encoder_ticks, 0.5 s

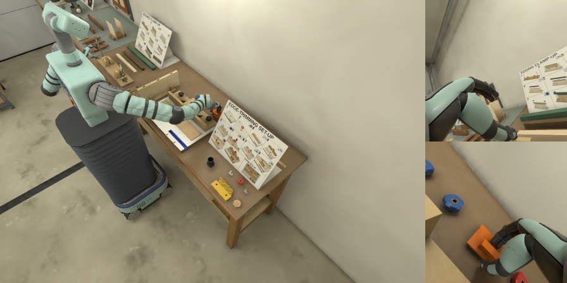R joints 52 47 -65 61 63 -40 45, 606 -305 32, 0 0 -100, 100 7 0, 32, tips 13 17 104, 18 62 105, 4 61 105. L joints -34 22 42 106 112 -17 -43, 254 618 172, 78 14 -61, -46 -54 -71, 60, tips 12 -3 104, 18 -76 105, 4 -76 105. Torso joints 327. Base. Camera -125 -1147 1182, 39 46 -80, 76 -65 0
2637,2577,1307,2745,2762,1593,2556,32,13,17,104,18,62,105,4,61,105,1666,2293,2530,3258,3320,1860,1560,60,12,-3,104,18,-76,105,4,-76,105,327,0,0,2048

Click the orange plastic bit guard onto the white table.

2635,2573,1307,2740,2758,1598,2555,23,13,22,104,18,58,105,4,56,105,1666,2293,2530,3258,3320,1860,1560,61,13,-3,104,18,-76,105,3,-77,105,327,0,0,2048
